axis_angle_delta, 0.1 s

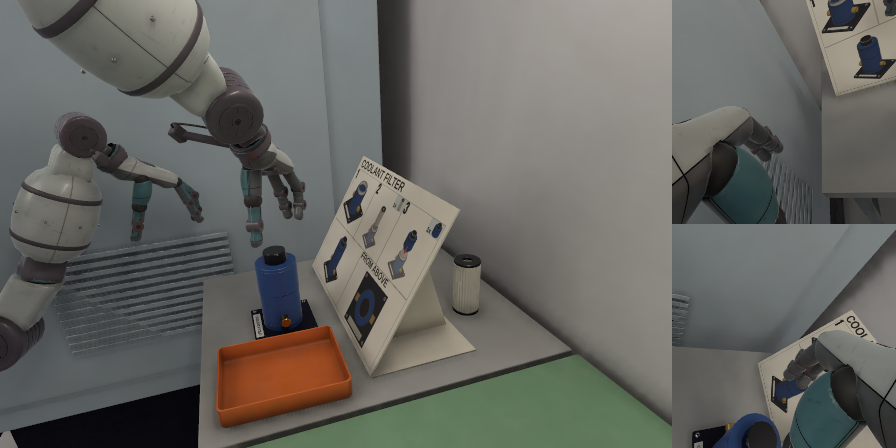R 728 -385 211, 0 0 -100, 90 43 0, 112, tips 21 -8 153, 30 124 155, 6 124 154. L 643 -73 161, 0 0 -100, -100 0 0, 119, tips 21 14 152, 30 -130 154, 6 -130 154. Base. Camera 332 -1002 481, 62 70 -36, 73 -68 -7

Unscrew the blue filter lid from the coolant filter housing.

right position: -0.1 -0.1 0.0; rotation: 0.58 -0.81 -0.07 0.3; gripper: 11.2; thumb: 0.0 0.0 0.0; index: 0.0 0.0 0.0; middle: 0.0 0.0 0.0
left position: -0.1 -0.1 0.0
base: 0.0 0.0 0.0
